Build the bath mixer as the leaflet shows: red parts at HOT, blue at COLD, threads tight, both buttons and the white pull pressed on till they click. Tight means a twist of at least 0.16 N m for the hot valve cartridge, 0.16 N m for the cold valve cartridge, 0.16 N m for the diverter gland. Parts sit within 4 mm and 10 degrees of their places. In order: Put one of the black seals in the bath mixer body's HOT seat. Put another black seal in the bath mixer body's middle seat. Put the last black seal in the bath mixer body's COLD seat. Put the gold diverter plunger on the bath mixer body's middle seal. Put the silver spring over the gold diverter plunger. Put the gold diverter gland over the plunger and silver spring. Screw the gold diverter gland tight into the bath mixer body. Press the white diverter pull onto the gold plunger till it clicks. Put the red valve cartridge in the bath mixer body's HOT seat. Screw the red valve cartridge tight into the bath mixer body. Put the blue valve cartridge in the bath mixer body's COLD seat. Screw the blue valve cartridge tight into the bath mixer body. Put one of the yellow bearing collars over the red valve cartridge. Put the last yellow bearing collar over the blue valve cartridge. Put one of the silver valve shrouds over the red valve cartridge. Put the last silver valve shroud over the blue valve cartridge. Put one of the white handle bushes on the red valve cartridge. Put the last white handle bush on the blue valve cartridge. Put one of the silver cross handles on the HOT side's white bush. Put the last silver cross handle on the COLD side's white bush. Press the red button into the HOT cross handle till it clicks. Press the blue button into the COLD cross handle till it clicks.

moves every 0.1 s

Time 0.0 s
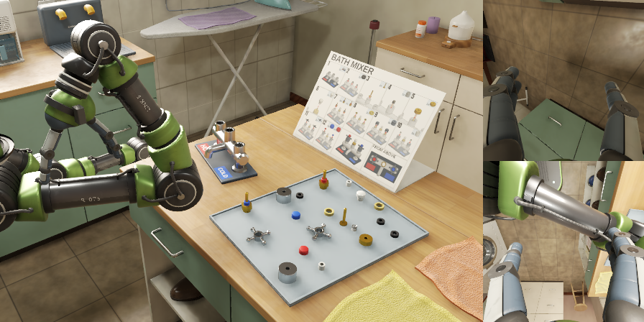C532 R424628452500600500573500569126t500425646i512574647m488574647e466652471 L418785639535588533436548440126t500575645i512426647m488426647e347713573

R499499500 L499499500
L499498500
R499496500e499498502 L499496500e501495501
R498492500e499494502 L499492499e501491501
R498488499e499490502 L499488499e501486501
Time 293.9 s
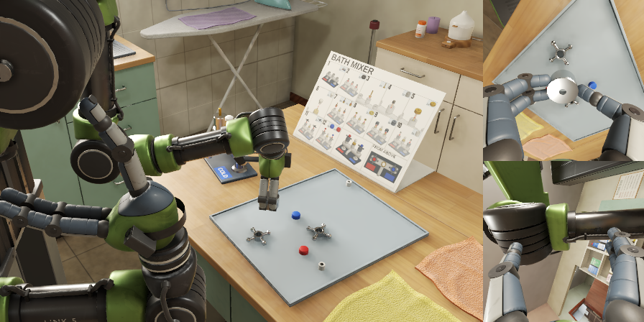C532 R454567355428431495431572494126t500425646i512574647m488574647e397610350 L519673485500600499519501598033t500526629i512475630m488476630e430630464

L485480563
L485480563
L485479563
L485479563
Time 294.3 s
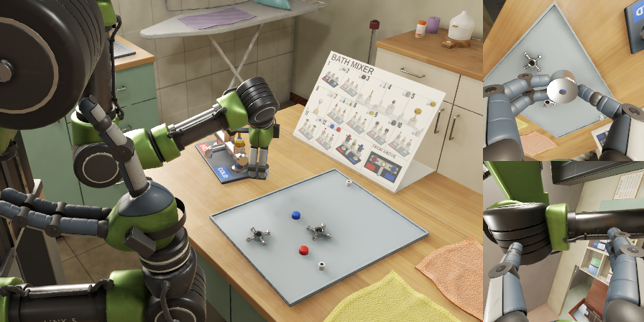C532 R454567355428431495431572494126t500425646i512574647m488574647e397610350 L513667506500600499519501598033t500526629i512475630m488476630e431630460

L485479563
L485479562
L486479563
L485479563
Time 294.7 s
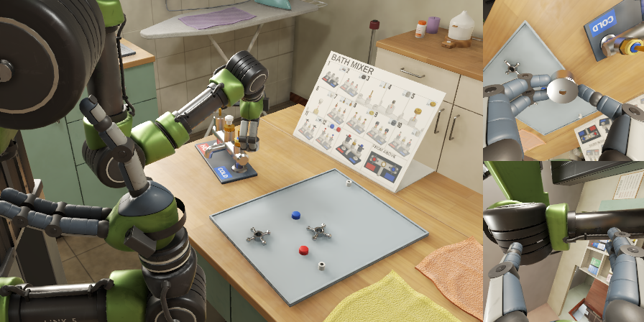C532 R454567355428431495431572494126t500425646i512574647m488574647e397610350 L508659527500600499519501598033t500526629i512475630m488476630e439630462

L485480563
L485481562
L486487559
L487495553
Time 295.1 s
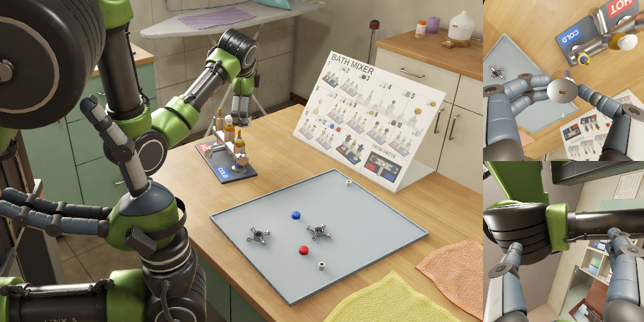C532 R454567355428431495431572494126t500425646i512574647m488574647e397610350 L503653549500600499519501598033t500526629i512475630m488476630e448630471

L490508536
L494517519
L498517505
L499510500
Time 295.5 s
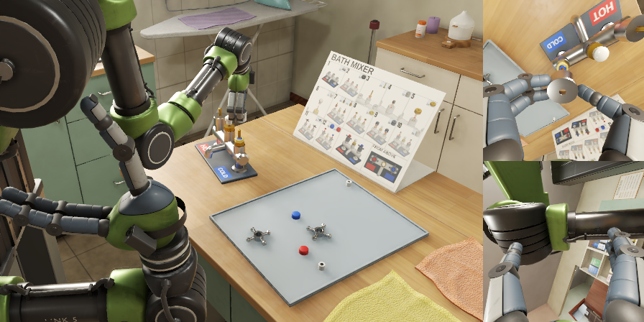C532 R454567355428431495431572494126t500425646i512574647m488574647e397610350 L501658558500600499519501598033t500526629i512475630m488476630e450630475

hold
hold
hold
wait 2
L500499499
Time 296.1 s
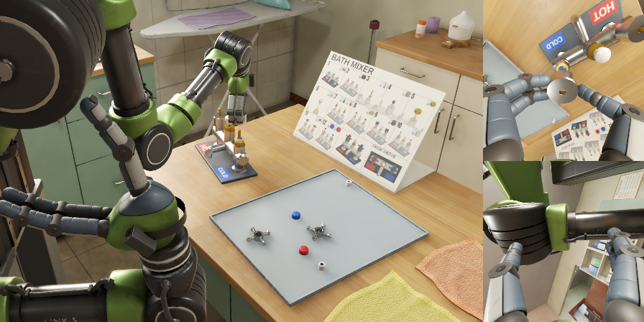C532 R454567355428431495431572494126t500425646i512574647m488574647e397610350 L501659558500600500519500598033t500526629i512475630m488476630e450630474

hold
hold
L500506498
L500514498499500500500
L499523498
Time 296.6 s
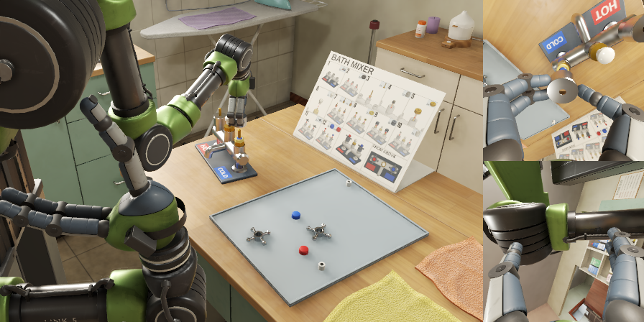C532 R454567355428431495431572494126t500425646i512574647m488574647e397610350 L501661558500600499519501598033t500526629i512475630m488476630e450630474

L499527499
L499526499
L499523499
L500521499
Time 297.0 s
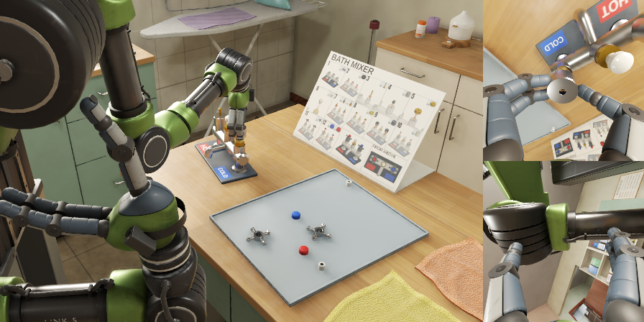C532 R454567355428431495431572494126t500425646i512574647m488574647e397610350 L501670558500600499519501598033t500526629i512475630m488476630e448630472

L500520499
L500518499
L499515499
hold
